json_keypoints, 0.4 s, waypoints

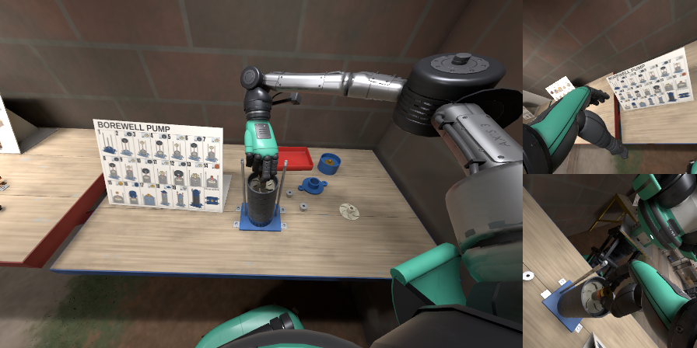R 431 -158 970, -3 10 -99, -99 9 4, 17, tips 17 31 124, 25 63 125, 6 62 125, -10 43 56, -22 42 51. L 426 247 1210, 0 0 -100, -100 0 0, 96, tips 15 12 123, 21 -106 124, 4 -106 125, -13 -107 122, -28 -104 102. Base. Head -20 40. Camera 129 -29 1308, 64 -26 -72, -34 -94 4
{"right": {"points": [434.8, -169.9, 1089.6, 449.2, -159.3, 969.5, 412.7, -155.8, 971.1], "thumb": [16.7, 30.6, 123.9], "index": [24.7, 62.7, 125.1], "middle": [6.3, 62.0, 125.1], "ring": [-10.2, 43.0, 55.6], "little": [-22.0, 42.0, 50.8]}, "left": {"points": [425.9, 246.2, 1330.2, 368.3, 246.5, 1210.0, 484.3, 246.7, 1210.4], "thumb": [15.1, 12.0, 123.1], "index": [21.1, -105.7, 124.2], "middle": [4.0, -106.2, 125.3], "ring": [-12.5, -106.9, 121.5], "little": [-28.1, -104.4, 102.2]}, "base": [0.0, 0.0, 0.000], "head": [-0.349, 0.699]}

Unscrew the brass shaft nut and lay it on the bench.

{"right": {"points": [440.6, -163.6, 1090.2, 439.8, -151.6, 970.3, 421.6, -164.1, 971.2], "thumb": [17.0, 56.3, 114.0], "index": [22.3, 49.7, 120.9], "middle": [5.4, 50.4, 119.6], "ring": [-10.5, 42.4, 55.7], "little": [-21.3, 41.5, 50.9]}, "left": {"points": [425.2, 246.6, 1330.1, 367.6, 246.9, 1209.9, 483.6, 247.0, 1210.3]}, "base": [0.2, 0.0, 0.000]}
